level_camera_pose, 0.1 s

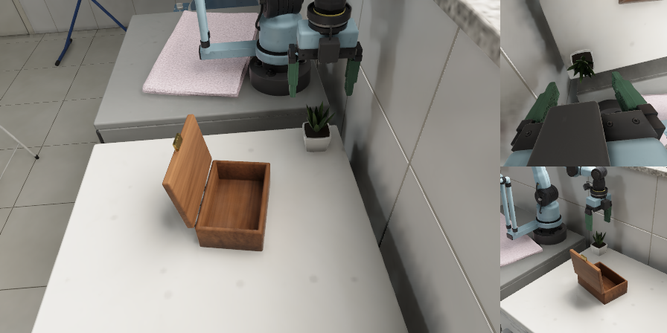R 112 412 597, -1 100 1, -100 -1 1, 94. Camera 555, -4 72 69, 100 5 0
R528603399499600501400499501094

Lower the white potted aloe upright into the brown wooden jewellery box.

R529605400500600501400500501094
